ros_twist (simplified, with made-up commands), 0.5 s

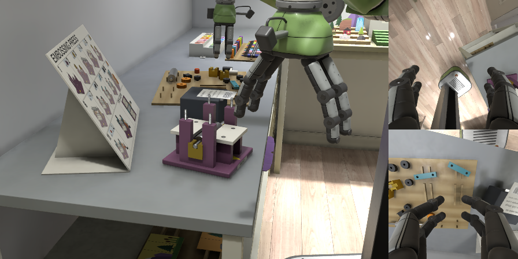R 394 -332 953, 4 -1 -100, 4 100 -1, 32, tips 18 -24 147, 18 24 147, -18 24 147, -18 -24 147. L 383 457 1019, 0 0 -100, 72 -70 0, 126, tips 18 74 147, 18 -74 147, -18 -74 147, -18 74 147. Base. Camera 548 1036 1229, -5 -93 -36, -100 5 0

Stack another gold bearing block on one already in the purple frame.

right_twist: {linear: {x: -0.049, y: -0.228, z: -0.060}, angular: {x: 0.02, y: 0.04, z: 0.21}}
right_gripper: {position: 0.032}
right_thumb: {thumb_x: 0.000, thumb_y: 0.000, thumb_z: 0.000}
right_index: {index_x: 0.000, index_y: 0.000, index_z: 0.000}
right_middle: {middle_x: 0.000, middle_y: 0.000, middle_z: 0.000}
right_ring: {ring_x: 0.000, ring_y: 0.000, ring_z: 0.000}
left_twist: {linear: {x: 0.000, y: 0.000, z: 0.000}, angular: {x: 0.00, y: 0.00, z: 0.00}}
left_gripper: {position: 0.126}
left_thumb: {thumb_x: 0.000, thumb_y: 0.000, thumb_z: 0.000}
left_index: {index_x: 0.000, index_y: 0.000, index_z: 0.000}
left_middle: {middle_x: 0.000, middle_y: 0.000, middle_z: 0.000}
left_ring: {ring_x: 0.000, ring_y: 0.000, ring_z: 0.000}
cmd_vel: {linear: {x: 0.000, y: 0.000}, angular: {z: 0.000}}
